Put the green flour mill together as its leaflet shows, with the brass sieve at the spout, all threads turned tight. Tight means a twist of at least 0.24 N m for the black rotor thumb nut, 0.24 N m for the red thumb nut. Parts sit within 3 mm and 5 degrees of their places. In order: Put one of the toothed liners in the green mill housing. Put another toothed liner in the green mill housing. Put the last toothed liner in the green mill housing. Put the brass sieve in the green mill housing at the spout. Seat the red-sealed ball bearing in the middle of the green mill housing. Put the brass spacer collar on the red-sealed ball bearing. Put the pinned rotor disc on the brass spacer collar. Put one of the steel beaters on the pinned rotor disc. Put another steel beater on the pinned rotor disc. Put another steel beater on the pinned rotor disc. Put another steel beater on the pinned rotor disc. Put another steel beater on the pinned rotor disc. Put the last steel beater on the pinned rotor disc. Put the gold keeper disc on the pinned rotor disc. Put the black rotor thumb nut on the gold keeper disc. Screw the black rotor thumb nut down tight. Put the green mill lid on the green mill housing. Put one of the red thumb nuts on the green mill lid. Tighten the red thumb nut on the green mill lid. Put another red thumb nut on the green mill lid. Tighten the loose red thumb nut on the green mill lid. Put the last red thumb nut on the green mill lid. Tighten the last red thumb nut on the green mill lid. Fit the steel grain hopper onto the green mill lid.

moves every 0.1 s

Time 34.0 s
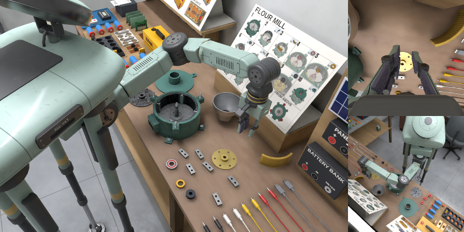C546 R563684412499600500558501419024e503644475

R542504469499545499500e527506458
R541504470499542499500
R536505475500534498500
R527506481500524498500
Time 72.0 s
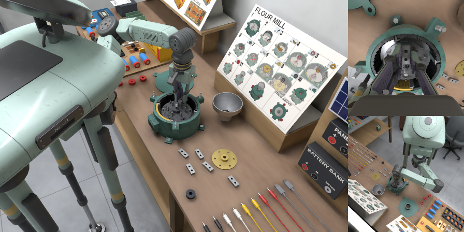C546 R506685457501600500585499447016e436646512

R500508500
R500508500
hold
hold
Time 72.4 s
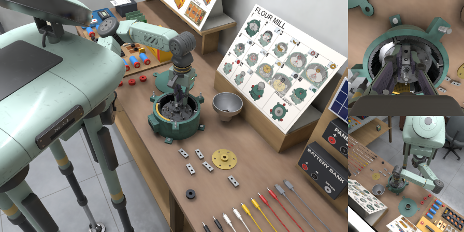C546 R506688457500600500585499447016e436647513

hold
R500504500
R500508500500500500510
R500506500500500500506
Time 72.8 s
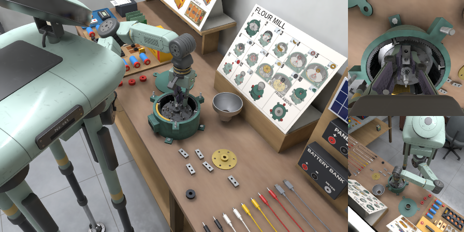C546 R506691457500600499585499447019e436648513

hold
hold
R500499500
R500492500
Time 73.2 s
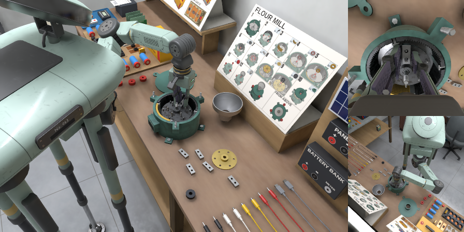C546 R506690457501600500585499447022e436648513

R500484500
R501473499
R502467497500499500508
R506473489500496501500
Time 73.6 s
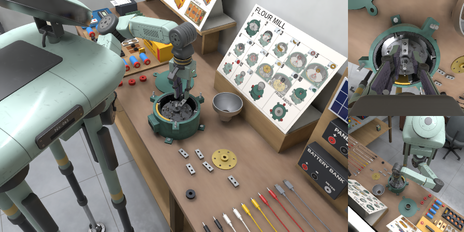C546 R506678456501600500585499448026e437643511

R511486480500492501500
R518496467500487500500
R524501456500482500500
R528505449500481500500e553485481
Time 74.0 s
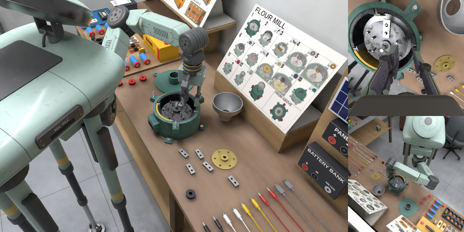C546 R515677441500600500595500467030e450632505

R528509448500482499500e560501482
R528514448499481499500e560505478
R528517448499480500500e559510474
R529518447499478500500e558512470
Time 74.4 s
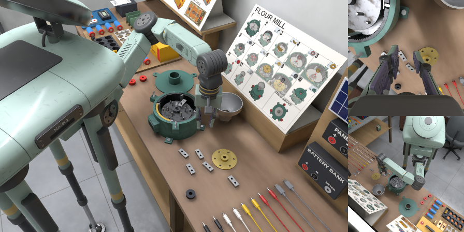C546 R527683418499600500600501496030e476633495

R528518449500477499500e552513468
R528518449500476499500e545506463
R528518449499476499500e542509461
R528517449499478499500e541514459
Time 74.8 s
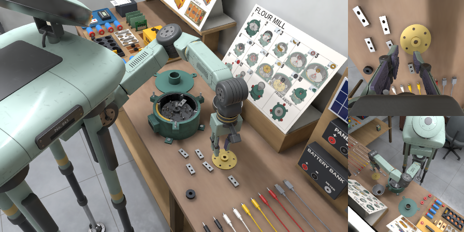C546 R539690396499600500595501531030e497637479

R526518452499480499500e535512458
R522517461500485499500
R517515470500490499500
R510515483499495499500
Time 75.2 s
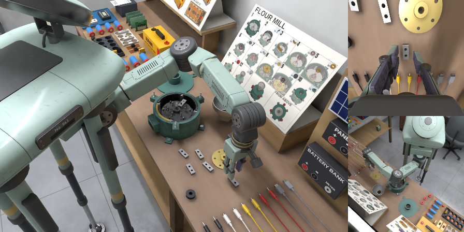C546 R547697381499600501587500548030e509640463

R504515494499498499500
R501510499
hold
hold
hold
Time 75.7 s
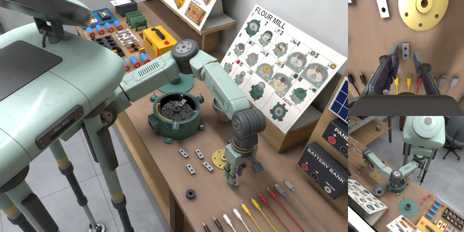C546 R548700380500600500587500549030e510642462

R499507500500499500500
R499514500
R499517501500499500500
R500515501500499500470
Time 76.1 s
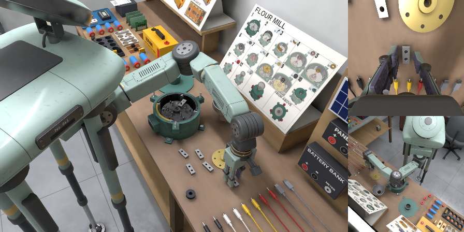C546 R547705380500600500586500550030e510644462

R500509500
hold
hold
R500500500
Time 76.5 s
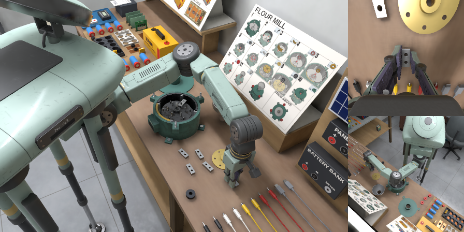C546 R547707380500600500586500551016e511645463

hold
R500499500
R500491500
R498482503
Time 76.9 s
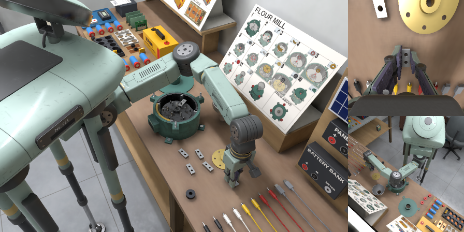C546 R547707380500600500586500551016e510644462

R489473516
R479469530500501500500
R471470541
R466473548500501501500
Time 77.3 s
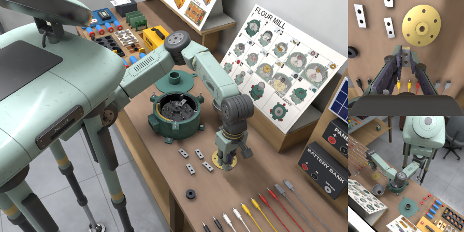C546 R540694391501600500587499550016e502638473

R464475551500501501500
R464475552
R464476551501501501500e455501540
R464477551
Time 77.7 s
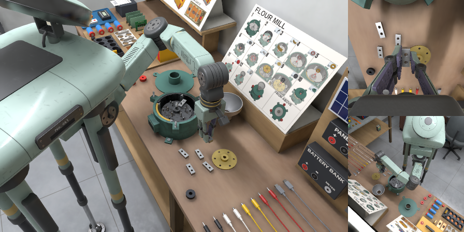C546 R524683412501600499587499549016e483636492

R463481553501501501500
R463488552
R466497548501501502500e443509528
R473506539e448504519
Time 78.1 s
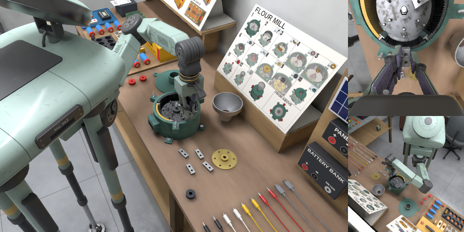C546 R509678434501600500588499548016e459640506

R484514523500501501500e466505511
R493517509e486508506
R499512501
hold
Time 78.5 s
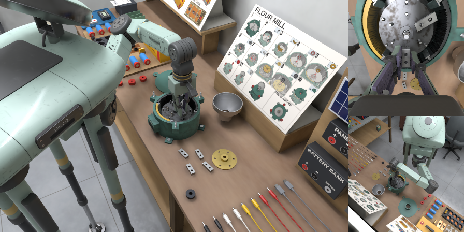C546 R505684440500600500588500547016e451643510

hold
hold
R500501501
R500503501501499500500
R500506501
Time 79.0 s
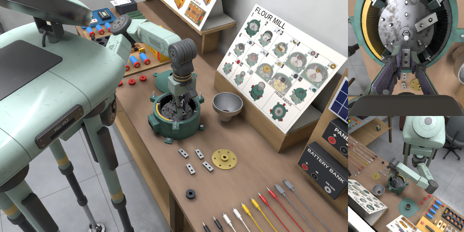C546 R505685440500600500588500547016e450643510

R500507500500500500500
R500508500
R500508500
hold
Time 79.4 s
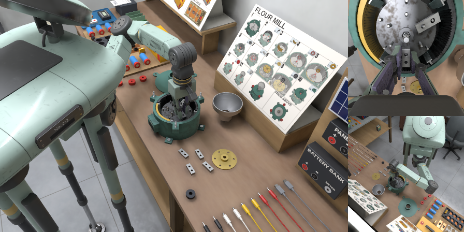C546 R505688440500600500588500547016e450644510

hold
hold
R500504500
R500508500500500500510
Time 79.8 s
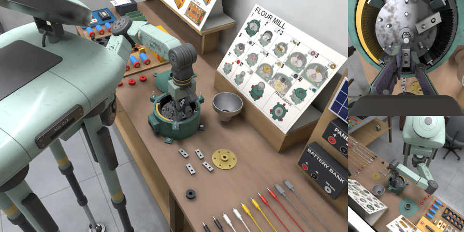C546 R505688440500600500588500547016e450645510

R500506500500500500506
hold
hold
R500499500
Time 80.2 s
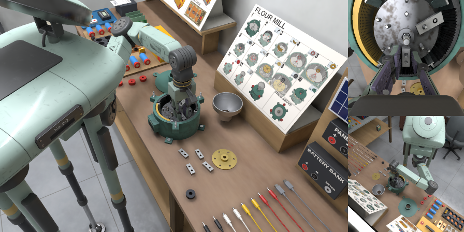C546 R505690440500600500588500548022e450645511

R500493500
R500484500
R500472498
R501464494500500500508
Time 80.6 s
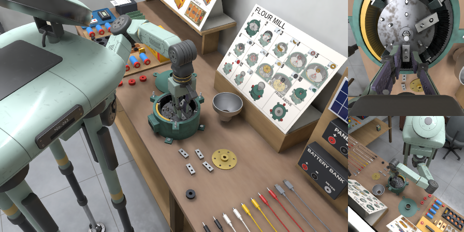C546 R505683440500600500588500548022e450642509

R503470480
R505480463
R507490450500501500500
R508498445e549485473
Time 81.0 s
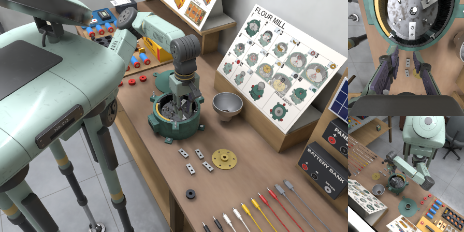C546 R507674429500600500588500547030e461631502

R508512447500501500500e554500474
R508526450499502500500e555513475
R506535455e550519476
R505540458499501500500e542515475
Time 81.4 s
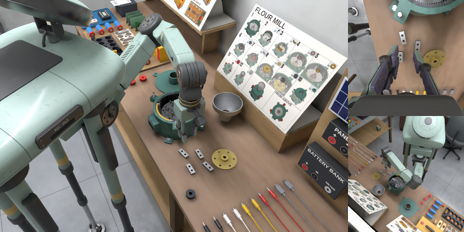C546 R510683405500600501589500545030e484634490

R505540464e533510476
R504535473
R502528483499501499500
R501520494
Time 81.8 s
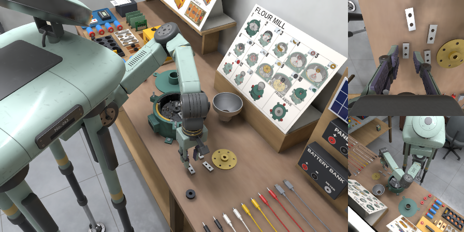C546 R511697393500600501589500545030e495637481

R500511499
hold
hold
hold
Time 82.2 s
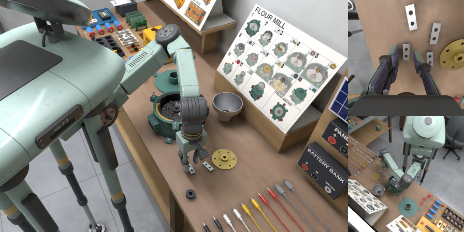C546 R512700393500600500590500544030e496638481

R501507500
R501514500499501501500
R500516499
R500515500500500500470
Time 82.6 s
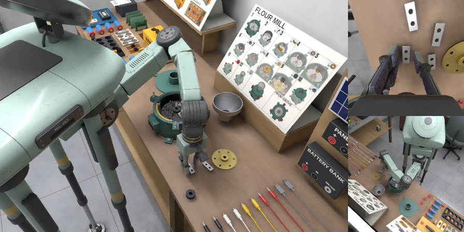C546 R512705392499600499590501544030e496641482

R500509500
hold
R500500500
hold
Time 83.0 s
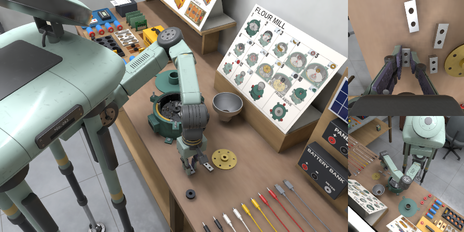C546 R512707392500600500590500544016e497641482

hold
R500499500
R500492500
R500485501
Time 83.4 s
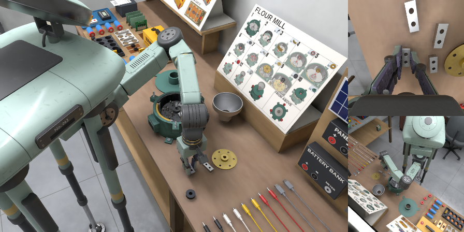C546 R512706392500600500590500544016e497641482

R499478503500501500500
R498474505500504500500
R496468511500510500500
R494461518500517500500
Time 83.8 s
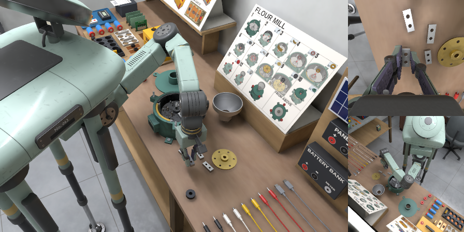C546 R511695395500600499593500537016e493637484

R492456524501523500500
R490453529501528501500e485506516
R486459538501529501500e477508523
R484473547501527501500e462504530
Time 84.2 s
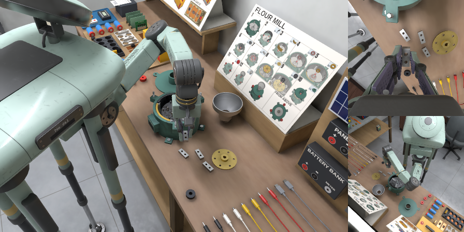C546 R507676407500600499600500500016e484639492

R481487554501527500500e444499535
R481499555501526500500e433499534
R481508552501525500500e431500527
R484513545501523501500e438503520
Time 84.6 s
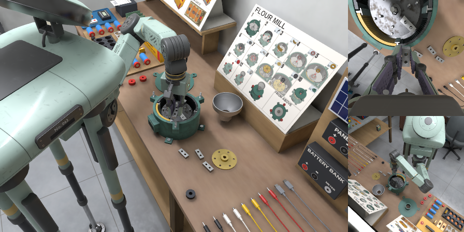C546 R499674430501600499593499463016e458640507

R488515533501517501500e452504513
R493517520501509500500e472507507
R497518510501504500500e482501503
R499516504e485493500
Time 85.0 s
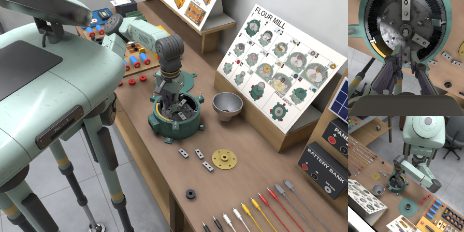C546 R495681440500600500585500447016e443642511

R499510500e490492499
hold
R500500500
hold
R500501500
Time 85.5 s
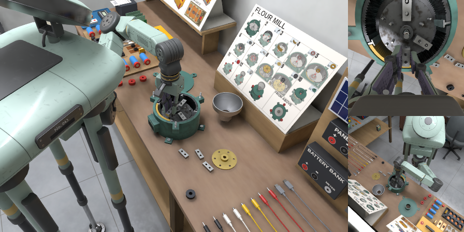C546 R495684440500600500585500447016e440640510

R501502500
R501504501
R501506501
R500507500
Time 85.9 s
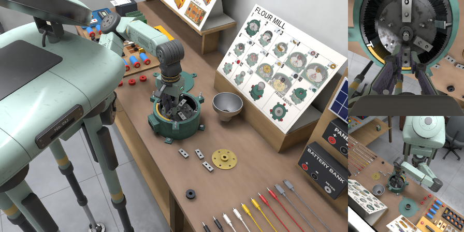C546 R495686441500600500585500447016e440641511

R500508500
R500508500
hold
R500501500
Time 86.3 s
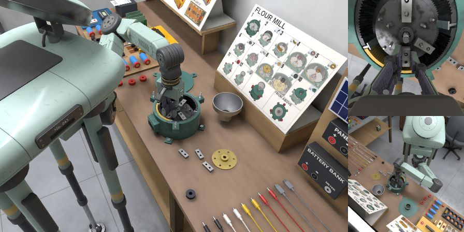C546 R495688441500600500585500447016e441642511

hold
hold
R500504500
R500507500500501500510
R500506500500501500506
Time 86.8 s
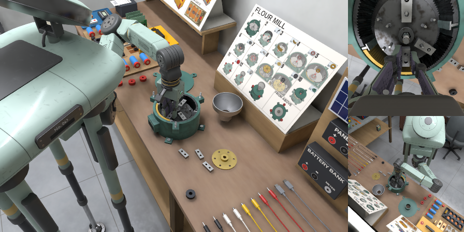C546 R495690441500600500585500447016e441643511

hold
hold
R500498500
R500491500
